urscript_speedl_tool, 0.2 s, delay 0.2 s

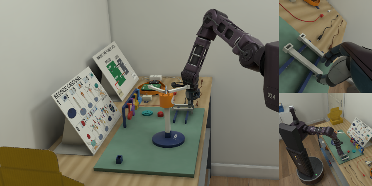R 204 664 1653, 0 100 0, 22 0 98, 27, tips 13 20 104, 20 59 105, 6 59 105, -8 34 55, -18 33 50. Base. Camera 730, -2 34 94, 100 7 0

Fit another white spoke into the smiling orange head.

speedl(in_tool([0.002, -0.001, 0.029, 0.00, 0.00, 0.00]), a=5)
rq_move(213)
set_thumb([0.000, 0.014, 0.000])
set_index([0.000, -0.015, 0.000])
set_middle([0.000, -0.018, 0.000])
set_ring([0.000, 0.000, 0.000])
set_little([0.000, 0.000, 0.000])
set_base([0.000, 0.000, 0.00])
